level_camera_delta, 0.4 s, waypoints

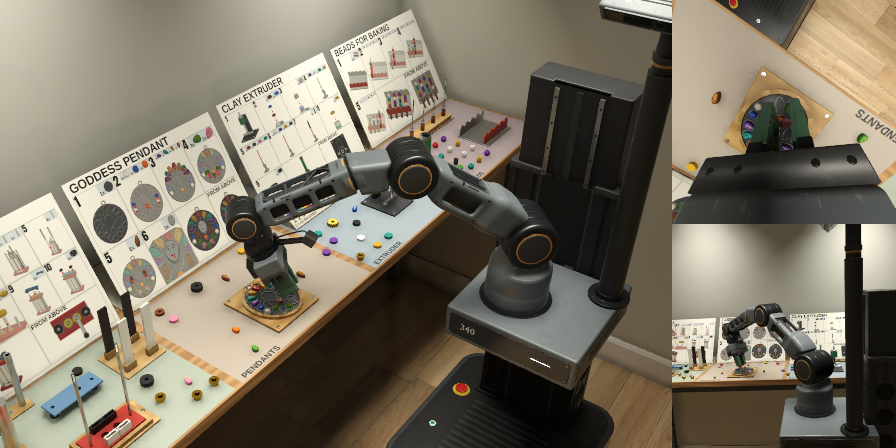R -102 1030 1305, 43 90 4, 10 0 -100, 17. Base. Camera 1879, 0 56 83, 100 0 0

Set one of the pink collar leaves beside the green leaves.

R500518489500481500499 B500500500
